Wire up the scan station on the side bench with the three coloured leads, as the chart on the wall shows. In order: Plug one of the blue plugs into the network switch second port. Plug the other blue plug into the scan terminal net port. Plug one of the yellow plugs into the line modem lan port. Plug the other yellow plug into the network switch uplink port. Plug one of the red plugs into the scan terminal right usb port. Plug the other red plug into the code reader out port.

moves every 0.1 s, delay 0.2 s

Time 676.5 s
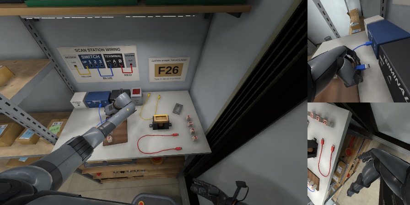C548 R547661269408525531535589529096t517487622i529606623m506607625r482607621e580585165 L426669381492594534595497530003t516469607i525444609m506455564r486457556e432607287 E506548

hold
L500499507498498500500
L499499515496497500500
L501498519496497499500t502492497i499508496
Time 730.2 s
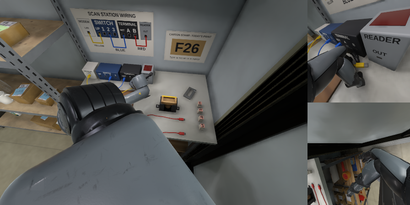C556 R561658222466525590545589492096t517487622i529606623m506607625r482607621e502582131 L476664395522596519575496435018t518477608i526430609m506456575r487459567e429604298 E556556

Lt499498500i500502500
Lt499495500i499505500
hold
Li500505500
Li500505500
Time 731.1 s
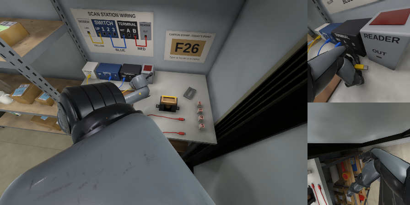C556 R561658222466525590545589492096t517487622i529606623m506607625r482607621e502582131 L476664395522596519575496435008t517472607i525439609m506456575r487459567e429604299 E556556

Lt500501501i500501500
Lt500495498i499505497m500500499r500500498
Lt501490496i499509494m500500497r500500497
Lt501486495i499512493
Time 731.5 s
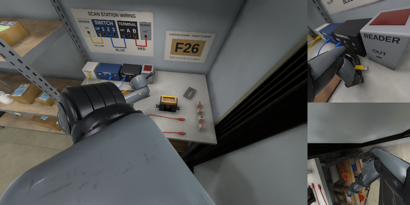C556 R561658222466525590545589492096t517487622i529606623m506607625r482607621e502582131 L476664395522596519575496435005t518471607i525442609m506456575r487459567e429604299 E556556

Lm500500497r500500497
Li499512493m500500497r500500497
Lt502487495i499513493m500500497r500500497
Lm500500497r500500497
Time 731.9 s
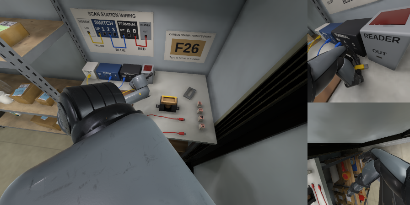C556 R561658222466525590545589492096t517487622i529606623m506607625r482607621e502582131 L476664395522596519575496435003t517469607i525443608m506456572r487459564e429604299 E556556

L499501500m500500497
L499494498500500499500m500500497r500499497
L498485495501500498500
L496475492502500497500t501490496i499509494m500500497r500499498
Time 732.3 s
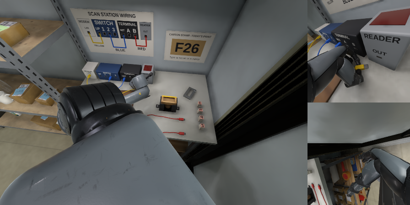C556 R561658222466525590545589492096t517487622i529606623m506607625r482607621e502582131 L476664395522596519575496435002t518469607i525444609m506456568r487459560e429604298 E556556

L494468489504499495500t501494498i500506497r500499498
L491465486506497492500m500499498e483491477
L487464485508495490500t501493497i499507496r500499499e483490470
L484464485509494489500t501491497i499508495e487491463
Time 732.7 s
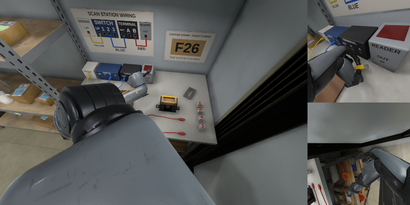C556 R561658222466525590545589492096t517487622i529606623m506607625r482607621e502582131 L474654392527594523576494435002t517469607i525444609m506456564r487458557e425602293 E556556

L481464485510492488500t501490496i499510494e491492460
L478462487510490488500t502489495i499511493e494493461
L476460491510489490500t502487494i499512492e498495467
L472459495509487492500i499513492e501497475
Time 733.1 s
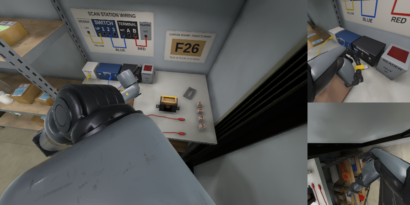C556 R561658222466525590545589492096t517487622i529606623m506607625r482607621e503582131 L468638386539584538580489441003t517469607i525444609m506455563r486457556e419598278 E556556

L469459499508485493500t503485493i499514491e502498482
L465462502507485494500e501498489
L461466503506486496500e499497493
L458470504504487498500t502489496i499511494e505505496
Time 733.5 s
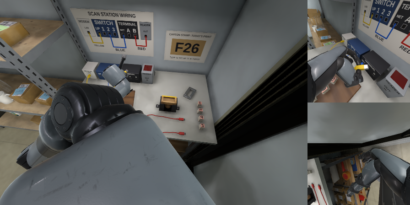C556 R561658222466525590545589492096t517487622i529606623m506607625r482607621e502582131 L456619384540572556588485456003t517469607i525444609m506455563r486457556e419596266 E556556

L456473504503488499500t501493497i499507496e509510499
L454479503503488499500t501492497i499508495e504505499
L451483501503488499500t502491496i499509494e499498498
L449489498503489500500t502492497i499508495e498495493
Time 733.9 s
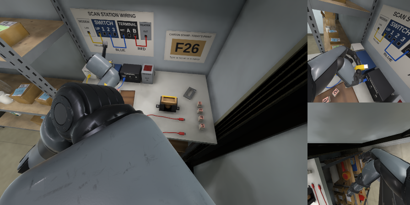C556 R561658222466525590545589492096t517487622i529606623m506607625r482607621e502582131 L438605386531566568595483473003t517469607i525444609m506455563r486457556e421597264 E556556

L448495495502491500500t502493498i500508496e498495490
L448501492502492500500e500495487
L449506490502492500500e501496487
L453515491501492500500t501492497e503499491
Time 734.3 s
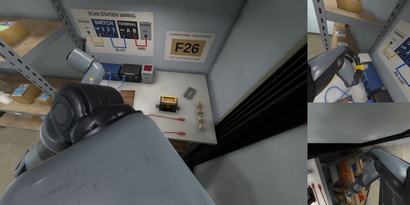C556 R561658222466525590545589492096t517487622i529606623m506607625r482607621e502582131 L415600385521563575598483487003t517469608i525444609m506455563r486457556e420595261 E556556

L459526493499492501500e505503496
L472538497496492501500e507509502
L488548502494493501500t502491497i499509495e509514509
L500551507493495502500t502490496i499510494e510515515
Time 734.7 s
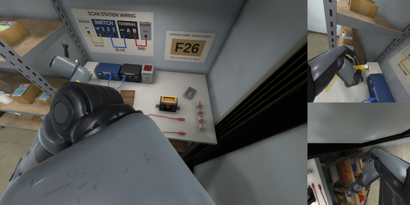C556 R561658222466525590545589492096t517487622i529606623m506607625r482607621e502582131 L394606382512562577599483499003t517469608i525444610m506455563r486457556e421595257 E556556

L506552511491496502500t502488495i499511493e509515521
L511549517489497502500t502490496i499510494e506513530
L513546522487498502500t502491496i499509494e504511537
L515543526486498502500t502490496i499510494e504509543
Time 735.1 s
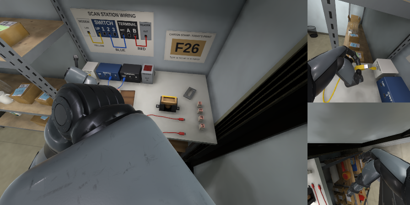C556 R561658222466525590545589492096t517487622i529606623m506607625r482607621e502582131 L392631385504572569599486509003t517468608i525444610m506455563r486457556e425602267 E556556

L515539526485498502500t502489495i499511493
L512529522487499501500t502487494i499512492
L508521516489500501500t503486493i499514491
L504513509491500501500t503485493
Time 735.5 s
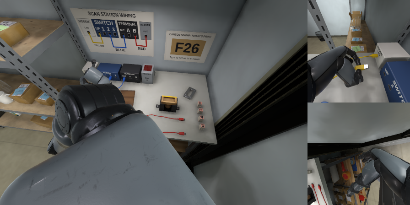C556 R561658222466525590545589492096t517487622i529606623m506607625r482607621e503582131 L397648394500584554599491514003t517469608i525444610m506455563r486457556e427605281 E556556

L501507506493500501500t503487494i499513492
L500504503t502488495i499511493
Lt501493497i499508495
hold
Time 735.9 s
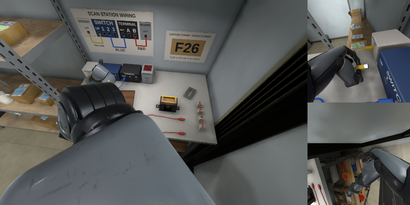C556 R561658222466525590545589492096t517487622i529606623m506607625r482607621e502582131 L399655399499591542599494515002t517468608i525444610m506455563r486457556e429605292 E556556

Lt502493497
hold
hold
L501499506497500500500
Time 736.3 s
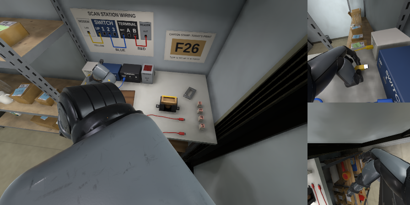C556 R561658222466525590545589492096t517487622i529606623m506607625r482607621e502582131 L399656399499591541599495515003t517469608i525444610m506455563r486457556e429605293 E556556

L502498511494499500500
L503497515493499500500t501492497
L503498516492499500500
L502498514
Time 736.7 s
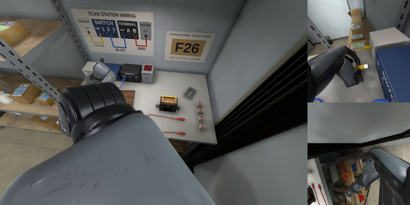C556 R561658222466525590545589492096t517487622i529606623m506607625r482607621e502582131 L400655402498593536599495516003t517469608i525444610m506455563r486457556e430604300 E556556

L501498510t502493497
L501499507499500500500
L502499506
L502500504
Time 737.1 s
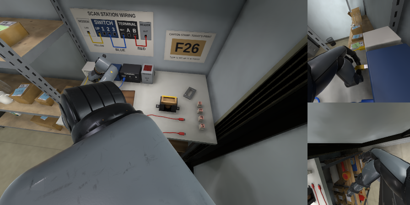C556 R561658222466525590545589492096t517487622i529606623m506607625r482607621e502582130 L400655407498595531598497517003t517469608i525444610m506455563r486457556e432603307 E556556

Lt502491497i499509495
Lt502490496i499510494
Lt502488495i499511493
Lt503487494i499512492
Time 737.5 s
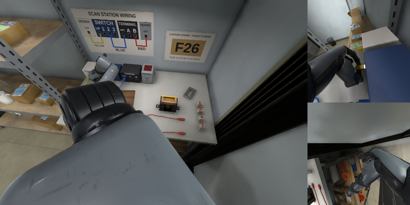C556 R561658222466525590545589492096t517487622i529606623m506607625r482607621e502582131 L400655408498595530598497517003t517469608i525444609m506455563r486457556e433602308 E556556

Lt503486494i499514491
Lt504483492i499516489
L501499503t504481491i499517488
L502500505i498518487
L502500507
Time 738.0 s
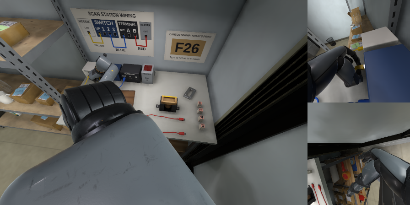C556 R561658222466525590545589492096t517487622i529606623m506607625r482607621e502582131 L400655409498595530598497517002t517468608i525444609m506455563r486457556e433602308 E556556

L502499507t505481490
L502499505
hold
hold
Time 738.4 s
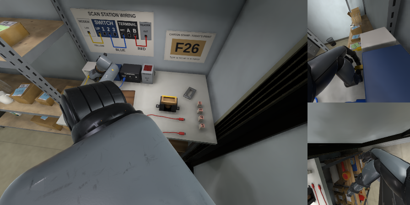C556 R561658222466525590545589492096t517487622i529606623m506607625r482607621e502582131 L401655410498595530598497518002t515468608i525444610m506455563r486457556e433602310 E556556

L501500502
L500500500t505485493i499515490
Lt501495498i499505497
L500500500t500501500i500499500
L500500500
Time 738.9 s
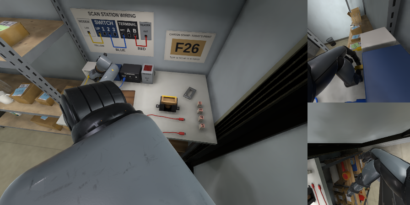C556 R561658222466525590545589492096t517487622i529606623m506607625r482607621e502582131 L401655409498595530598497517002t516468608i525444609m506455563r486457556e433602309 E556556

Lt500502500i500498500
Lt500503500i500498500
Lt500504501i500496500
Lt500503500
